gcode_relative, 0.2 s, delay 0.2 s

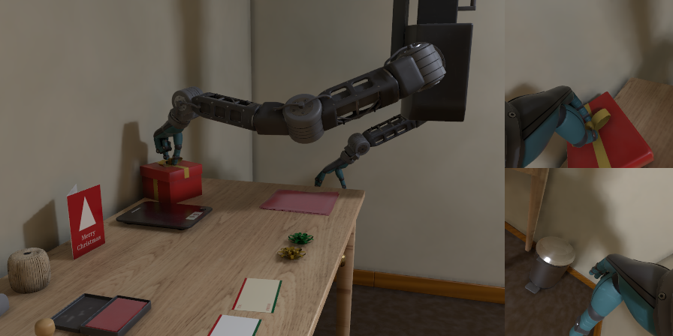R 354 -395 624, 0 0 -100, 100 0 0, 96, tips 15 -12 123, 21 106 124, 4 106 125, -13 107 122. L 755 268 875, 2 0 -100, -93 37 -2, 6, tips 16 -32 124, 16 -61 125, 6 -45 63, -10 -43 55. Base. Camera 56 1632 1222, 29 -92 -24, -95 -30 -1

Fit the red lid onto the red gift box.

T2 G91 G1 X0.0 Y0.0 Z0.0 A0.0 B0.0 C0.0 S32.0
T2 M100 (thumb) -0.5 6.0 -0.3
T2 M100 (index) -0.6 -4.7 -0.1
T2 M100 (middle) 0.0 -0.6 4.5
T2 M100 (ring) 0.0 0.6 3.0
